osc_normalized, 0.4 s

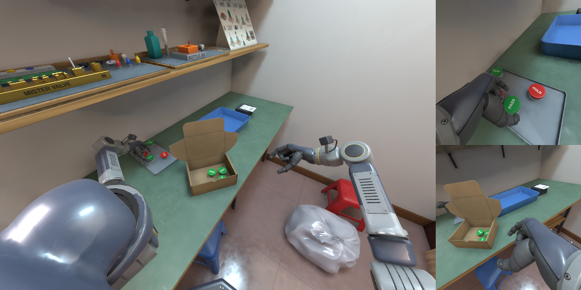R 566 55 190, -45 55 -70, 78 63 0, 41, tips 15 8 124, 15 85 126, 7 43 75, -10 40 66, -21 39 60. L 405 687 49, 30 -32 -90, -72 -69 0, 41, tips 15 -8 124, 15 -85 125, 6 -43 74, -10 -40 66, -21 -39 60. Base. Head 31 40. Camera 106 46 626, 65 40 -65, 52 -85 0

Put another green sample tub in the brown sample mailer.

[0.000, 0.000, 0.000, 0.000, 0.000, 0.000, 0.14, 0.000, 0.000, 0.000, 0.000, 0.000, 0.000, 0.000, 0.000, 0.000, 0.000, 0.000, 0.000, 0.000, 0.000, 0.000, -0.001, -0.002, -0.135, -0.004, -0.004, 0.020, 0.31, -0.005, -0.044, 0.000, 0.000, 0.041, 0.000, 0.000, 0.000, 0.000, 0.000, 0.000, 0.000, 0.000, 0.000, 0.000, 0.000, 0.000, 0.000, 0.000, 0.000]
